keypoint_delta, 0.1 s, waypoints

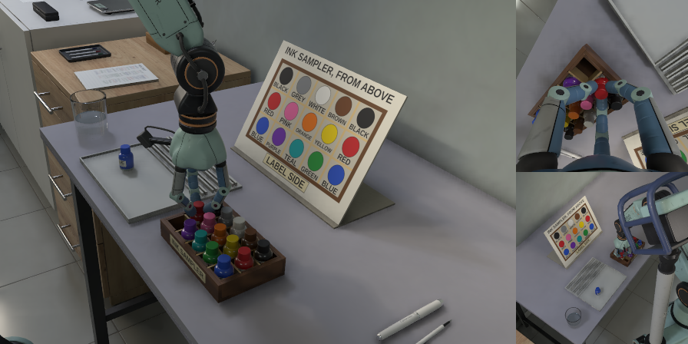R -79 534 790, 0 100 -1, 65 1 76, 15, tips 0 -16 146, 12 7 146, -14 8 147. Base. Camera 1343, 2 51 86, 100 -4 0

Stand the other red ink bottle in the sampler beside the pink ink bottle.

R500502499510501513491500491t500512494i484491491m516490491 B499500500
